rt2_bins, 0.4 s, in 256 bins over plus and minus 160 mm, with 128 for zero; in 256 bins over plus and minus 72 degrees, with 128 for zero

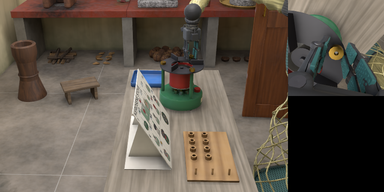R 591 -307 241, 0 0 -100, -100 -7 0, 36. Camera 1159 1412 943, -16 -87 -47, -98 19 -2

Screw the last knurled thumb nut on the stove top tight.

0 128 128 128 128 128 208 173
